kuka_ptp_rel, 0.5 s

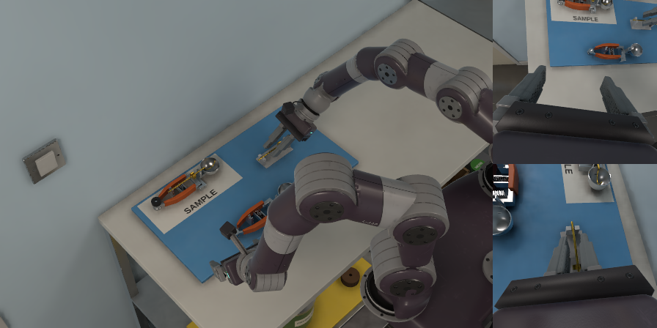R joints -2 72 11 60 72 46 30, 608 -16 48, 21 69 -69, 96 -2 26, 21. L joints 48 1 53 114 100 39 23, 369 323 172, 64 -21 -74, -26 -97 5, 94. Torso joints 827. Base. Camera -239 803 1446, 48 -41 -78, -68 -73 -3

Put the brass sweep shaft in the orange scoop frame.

R: PTP_REL {A1 -0.23, A2 -2.99, A3 0.86, A4 2.45, A5 0.78, A6 0.14, A7 -0.50}
R: GRIP(0.0)
L: PTP_REL {A1 0.08, A2 -0.02, A3 0.02, A4 0.03, A5 -0.04, A6 0.04, A7 -0.05}
